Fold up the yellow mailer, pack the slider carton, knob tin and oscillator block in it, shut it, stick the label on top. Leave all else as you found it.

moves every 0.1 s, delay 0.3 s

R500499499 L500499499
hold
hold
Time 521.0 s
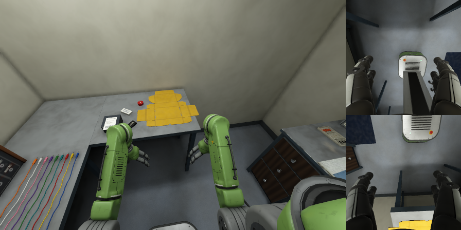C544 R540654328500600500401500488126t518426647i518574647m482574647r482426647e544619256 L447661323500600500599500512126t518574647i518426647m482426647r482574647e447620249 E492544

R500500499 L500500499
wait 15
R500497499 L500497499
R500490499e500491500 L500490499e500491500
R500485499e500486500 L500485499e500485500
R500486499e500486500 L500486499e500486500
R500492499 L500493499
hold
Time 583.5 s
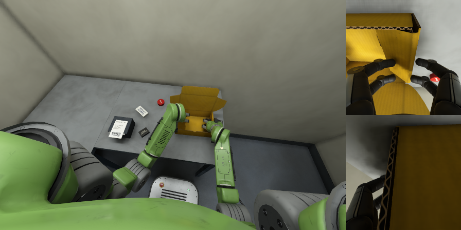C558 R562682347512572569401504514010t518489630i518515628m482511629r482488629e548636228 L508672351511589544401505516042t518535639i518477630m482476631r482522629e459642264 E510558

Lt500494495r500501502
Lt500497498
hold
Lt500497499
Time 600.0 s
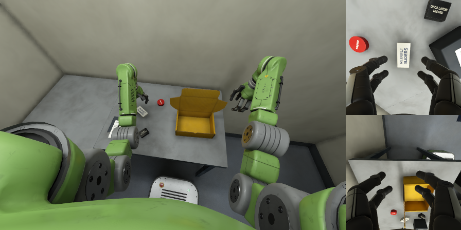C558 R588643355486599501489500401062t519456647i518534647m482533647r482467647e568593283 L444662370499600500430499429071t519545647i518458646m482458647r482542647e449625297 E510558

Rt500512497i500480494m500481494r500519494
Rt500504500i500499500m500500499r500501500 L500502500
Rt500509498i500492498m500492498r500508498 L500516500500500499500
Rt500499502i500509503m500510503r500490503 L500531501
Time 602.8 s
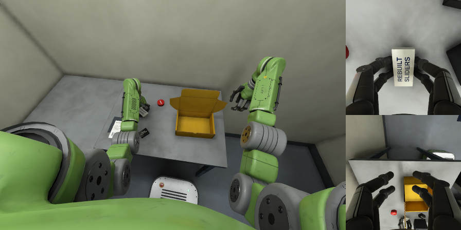C558 R588644355486599501489500401040t519472647i518528647m482528647r482472647e568595284 L445685371500600500430500429042t519529647i518470647m482472647r482532647e449628294 E510558

Lt500495499i500506499m500508498r500494499
Lt500491497i500511497m500514496r500490497
Lt500488496i500515496m500518495r500486496
L500499499t500489497m500516496
L500489499m500515496r500487497
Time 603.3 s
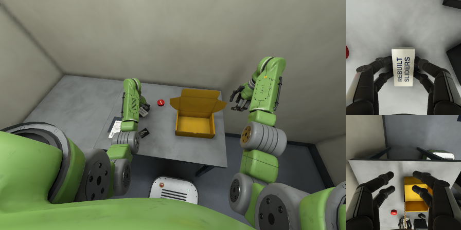C558 R588644355486599501489500401040t519472647i518528647m482528647r482472647e568595284 L444685371500600500430500429042t519528647i518471647m482472647r482529647e449628293 E510558

L499476499
L499463499
L500455497
L506455492500503500500
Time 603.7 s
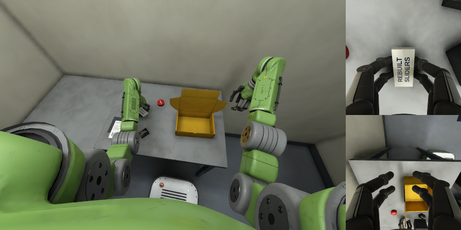C558 R588644355486599501489500401040t519472647i518528647m482528647r482472647e569595283 L445683370500600500430500429038t519527646i518472646m482474647r482528646e449628293 E510558

L513461485500507500500
L524478472499514500500
L536494460499521500500
L544501457500523500500
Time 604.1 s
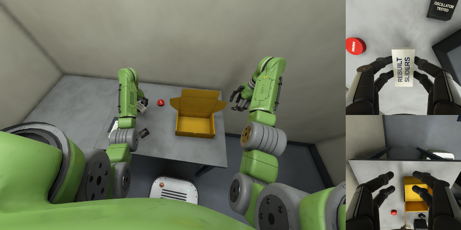C558 R588644355486599501489500401040t519472647i518528647m482528647r482472647e569595283 L445666369500600501429501430038t519527646i518472646m482474647r482528646e449623294 E510558

L548502460500522500500
L553502469499520500500
L558502478499518500500
L560501487499516500500
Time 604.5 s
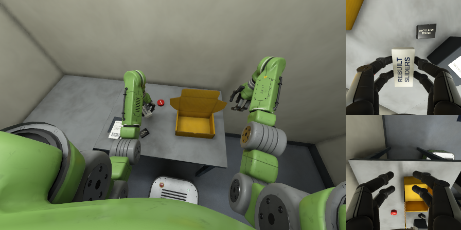C558 R588644355486599501489500401040t519472647i518528647m482528647r482472647e568595283 L459661354500600501412501452038t519527646i518472646m482474647r482528646e453623280 E510558

L562501493499514499500
L563501496499512499500
L562500496500512499500
L562499496500512499500
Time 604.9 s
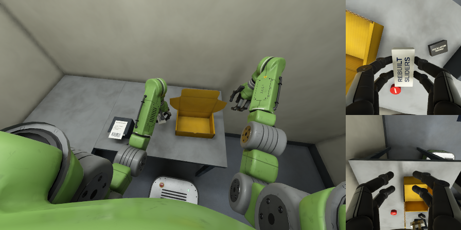C558 R588644356486599501489500401040t519472647i518528647m482528647r482472647e569595284 L480661345500600501403500474038t519527646i518472646m482474647r482528646e459624275 E510558

L562500496500512499500
L562500496500512499500
L558500496501511499500
L536499497501507498500
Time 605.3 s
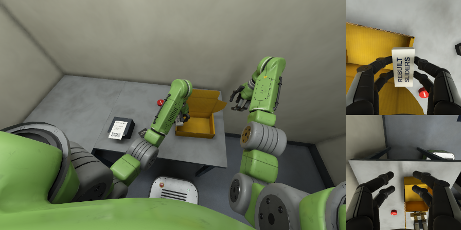C558 R588644355486599501489500401040t519472647i518528647m482528647r482472647e568595283 L511662343499600500400499495038t519527646i518472646m482474647r482528646e470623281 E510558

Le505485501
L500498498
Le499485499
Le499485500
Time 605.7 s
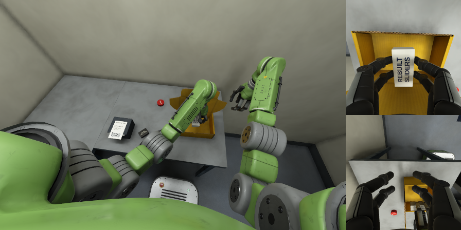C558 R588644355486599501489500401040t519472647i518528647m482528647r482472647e568595283 L533662342499600500400499510038t519527646i518472646m482474647r482528646e482620286 E510558

hold
L500507501
L499519504
L499527505
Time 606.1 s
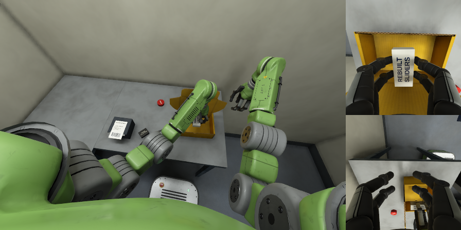C558 R588644355486599501489500401040t519472647i518528647m482528647r482472647e568595284 L534662341501600500401501510038t519527646i518472646m482474647r482528646e483620286 E510558

L499529503
L498528501
L498527500
L499522499
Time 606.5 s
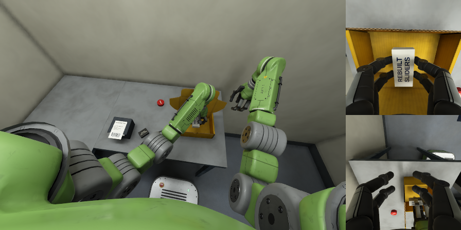C558 R588644355486599501489500401040t519472647i518528647m482528647r482472647e568595284 L534670343500600500401500510038t519527646i518472646m482474647r482528646e482623287 E510558

L499515499
L499508499
hold
hold
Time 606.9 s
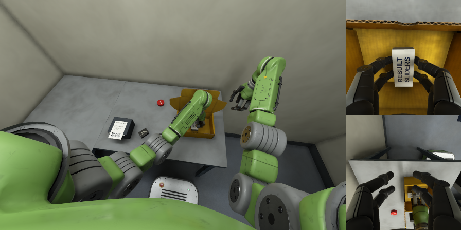C558 R588644355486599501489500401040t519472647i518528647m482528647r482472647e568595283 L534681344500600500401500510038t519527646i518472646m482474647r482528646e482627286 E510558

L499499499
hold
Lt500495499i500507499m500508499r500494499
Lt500501500i500501500m500501500r500499500
Li500499500m500499500r500501500
Lt500501500i500498500m500498500r500501500
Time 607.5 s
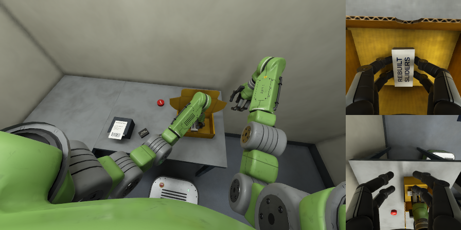C558 R588644355486599501489500401040t519472647i518528647m482528647r482472647e568595283 L534684344501600500401501510039t519527647i518472646m482473647r482529646e482628286 E510558

Lt500501500i500498500m500498500r500502500
Lt500503500i500497500m500498500r500503500
Lt500504500i500496500m500496500r500504500
Li500498500m500496500r500502500
hold
Lt500501500i500499500
L499493499
